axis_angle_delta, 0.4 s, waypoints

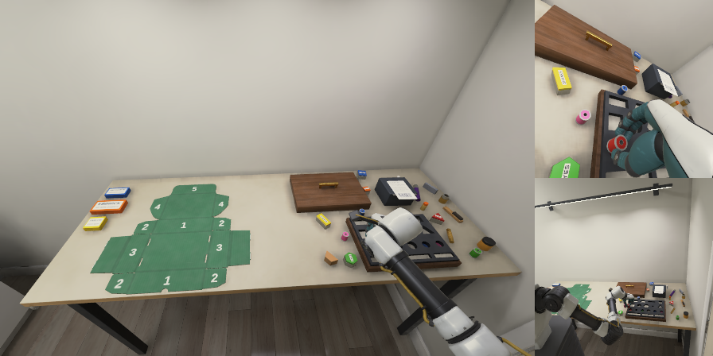R 414 -470 82, 0 1 -100, 80 -59 -1, 17, tips 15 30 124, 24 62 125, 7 62 125, -10 43 56, -22 42 51. Base. Camera 74 -27 706, 75 -19 -63, -25 -97 0

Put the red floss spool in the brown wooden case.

position: -0.7 -1.2 -1.3; rotation: -0.03 0.01 -1.00 4.0; gripper: 0.2; thumb: 0.1 0.8 -0.2; index: -0.2 -0.4 -0.1; middle: 0.0 -0.4 -0.2; ring: 0.0 0.0 0.0; little: 0.0 0.0 0.0
base: 0.0 0.0 0.0
